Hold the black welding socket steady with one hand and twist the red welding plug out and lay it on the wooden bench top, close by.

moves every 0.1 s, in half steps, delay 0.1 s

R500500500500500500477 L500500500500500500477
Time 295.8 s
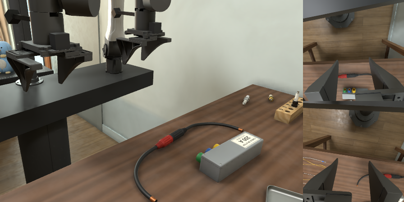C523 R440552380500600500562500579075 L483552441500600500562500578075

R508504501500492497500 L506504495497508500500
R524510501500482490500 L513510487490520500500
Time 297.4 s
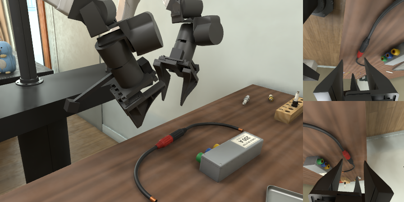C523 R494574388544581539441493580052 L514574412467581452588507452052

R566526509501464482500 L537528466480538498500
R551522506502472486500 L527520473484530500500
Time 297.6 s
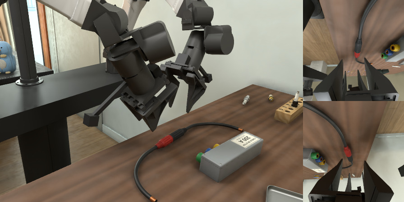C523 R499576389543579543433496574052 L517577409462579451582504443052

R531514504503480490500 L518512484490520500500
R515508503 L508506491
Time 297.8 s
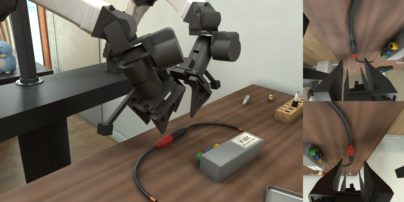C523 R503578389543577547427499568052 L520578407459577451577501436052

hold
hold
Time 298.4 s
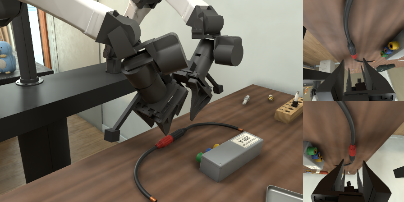C523 R506581390544574551424500565046 L519581405456574449576500435046

R522544515511494491500 L484546487489492509500
R518546514511496491500 L486548488491494507500
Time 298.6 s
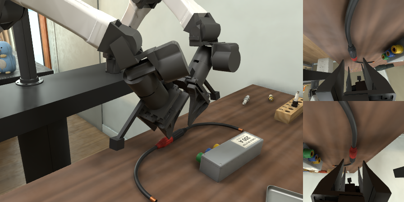C523 R508584392545571554423500564046 L517586404456571445578500437046

R510544510508496494500 L491542492494496505500
R507534505505498496500 L493534495
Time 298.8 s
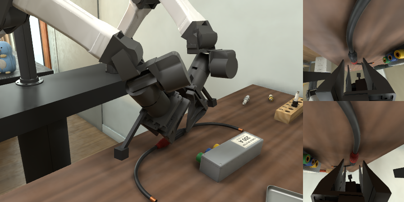C523 R509589393546568557422500563046 L517590403455569443578500438046

R502522503 L498522497500498503500
hold
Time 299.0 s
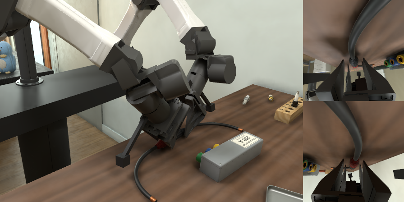C523 R510591393546567557422500563046 L516592403455569443579500439046

L497504500498500501500
hold
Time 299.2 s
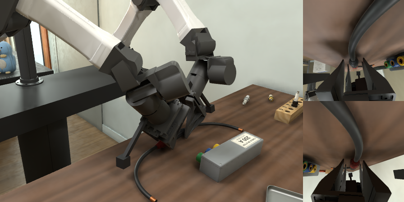C523 R510591393546567558422500563046 L516592403455568442579500439046

R499506498500500500460 L497504500500500500460
R499506498500500500460 L497504500500500500460
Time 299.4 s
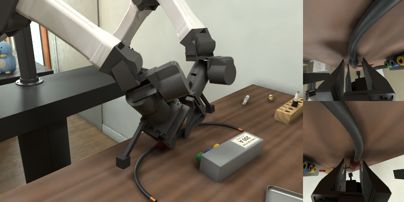C523 R510591393547567558422500562044 L516592403455568442579500439033

R498506501498500501460 L500504500500500500467
R500506497498502501478
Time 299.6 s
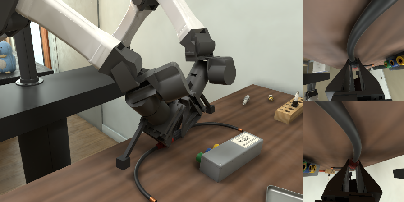C523 R510591394546567559422500562021 L517592403456568441579499439021

hold
hold
R499486498498500501500 L497486502
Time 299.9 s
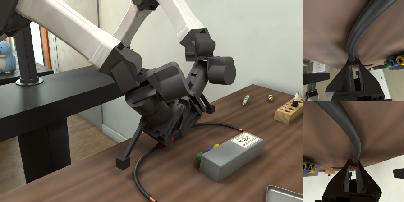C523 R510591393546567559422499562021 L517592403456568442579499439021

R497468500 L495468504
R497450500501500502500 L497450502
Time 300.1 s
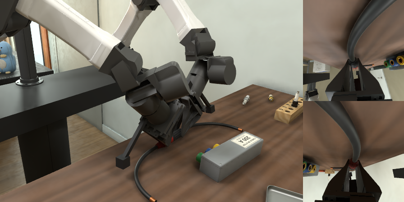C523 R509588394546567559422499562021 L516590403455568442579500439021

R497446500500502500500 L497442502
R497450502495500494500 L498446501
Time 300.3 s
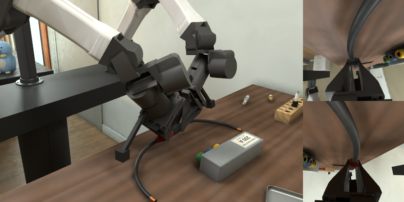C523 R509585394546566559422498562021 L516586403455568442579500439021

R499458498488502484500 L498454501
R500474497479502476500 L497470500
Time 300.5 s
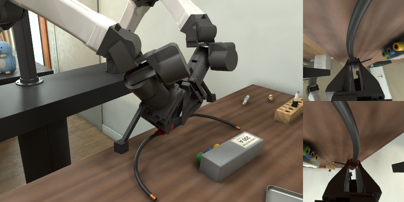C523 R509580394547566558422500563021 L516581403455568442579499438021

R503488498474500470500
R506496495467500462500
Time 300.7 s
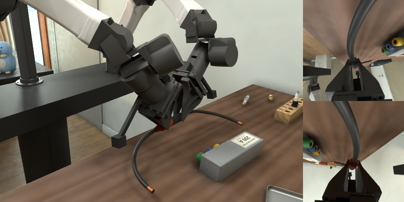C523 R508578394553566554423510563021 L516579403455568442578499438021

R506496495461500454500
R506496495458500449500
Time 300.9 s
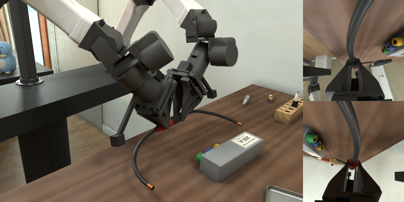C523 R509578394563563545427529561021 L516580403456569443578498438021

R503496495456500448500
R503494495456500448500
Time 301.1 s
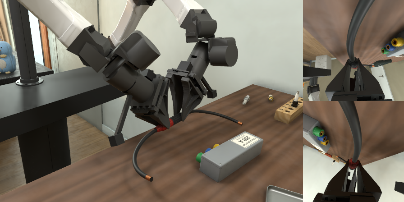C523 R509578394573558537433548556021 L516580403456569443579499438021

R502494496456500448500
R502494496458502447500
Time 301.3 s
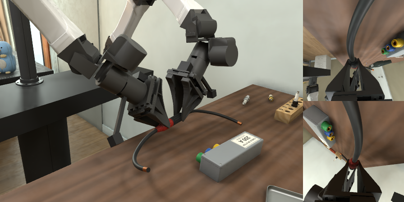C523 R509578393580552531440562551021 L516580403456569443579499439021

R500494497458502447500
R502494499459502448500
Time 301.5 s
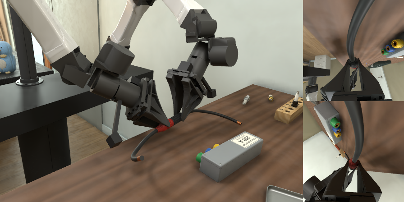C523 R509578393588542524452577542021 L516580404456569443579500439021

R502494499462500451500
R502492499465500456500
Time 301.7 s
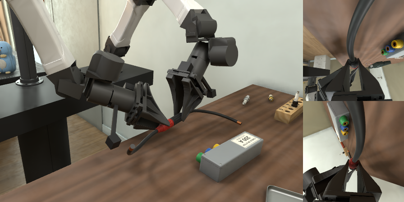C523 R509578393593530519465588531021 L517580404456570443579500439021

R502494499471500459500
R500494500476500466500
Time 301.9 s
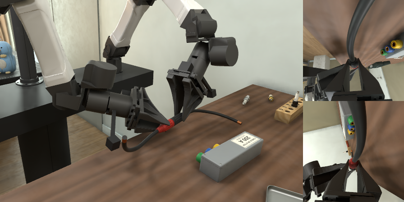C523 R510577393597517515480596519021 L517580403457570443580500440021

R500496500479500470500
R498496501487500480500
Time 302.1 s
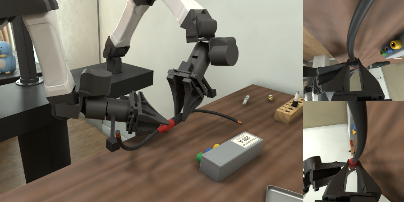C523 R509577393599509514489599511021 L517580403457570443580500440021

hold
hold
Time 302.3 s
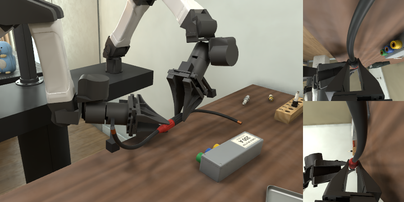C523 R509577393599506514493599508021 L517580403457570443580500440021

hold
R501496502502500499513
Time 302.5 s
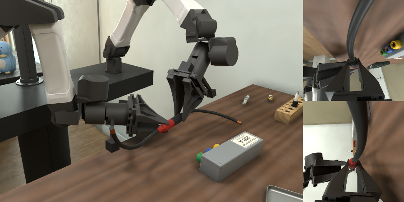C523 R509577393599506514493599508021 L517580403457570443580500440021

hold
hold
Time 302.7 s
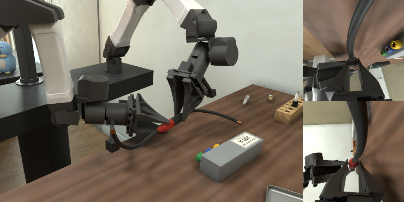C523 R509577393599506514493599509034 L517580404457570443580501440021

R502498499
R502498499508500507500
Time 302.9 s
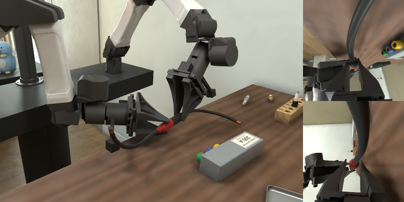C523 R509577393599506514493599509034 L516580404457570443580501440021

R500498500519500524500
R498500501531500539500
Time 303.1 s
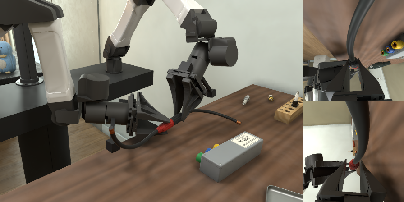C523 R510577393599508514491599511034 L516580404457570443580501440021

R494504502538500552500
R492506503542500556500
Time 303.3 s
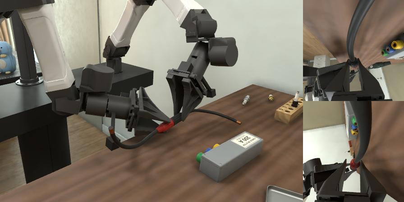C523 R510577393597520516477595522034 L516580404457570443580501440021

R492504503542500556500
R494502502538502549500
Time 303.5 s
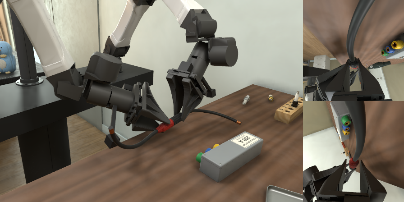C523 R509577393590538521457582537034 L516580404457570443580501440021

R493500501531502539500
R494500499521502527500
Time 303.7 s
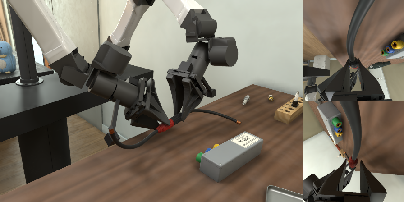C523 R508578394586546524448574544034 L516580404457570443580501440021

R497498500511500514500
hold
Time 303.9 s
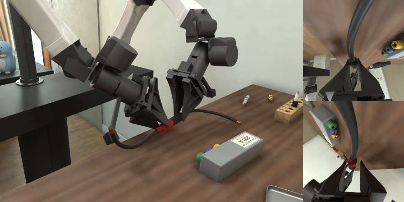C523 R508578393582551527443566549034 L516580404457570443580501440021

hold
R505498496
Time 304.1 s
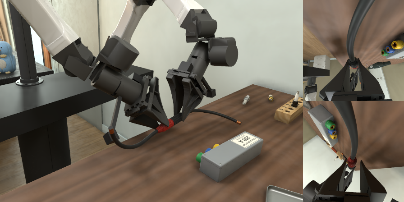C523 R508578393581552527442566549034 L516580404457570443580501440021

R508496494500500500494
R506498495
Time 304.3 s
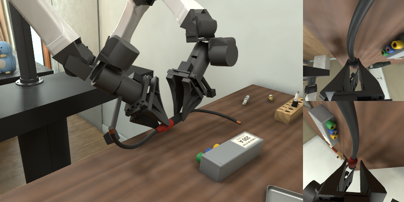C523 R509577393582551527443566549028 L516580404457570443580501440021

hold
hold
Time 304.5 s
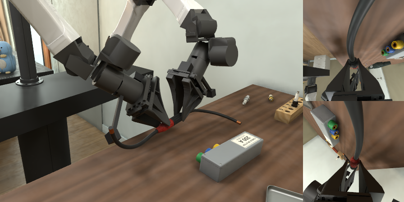C523 R509577393581551527443566549028 L516580404457570443580501440021

R500502500501500502472
hold
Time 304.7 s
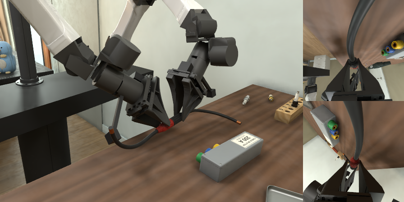C523 R509577393581552527442565549021 L517580404457570443580500440021

hold
hold
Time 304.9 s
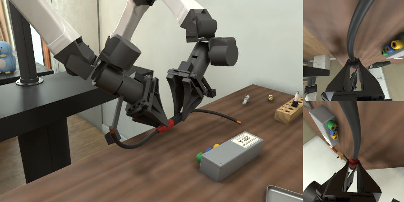C523 R509577393581552527442565549020 L517580404457570443580500440021

R502500499498500497500
R499500498490500490500
R498498494478502479500
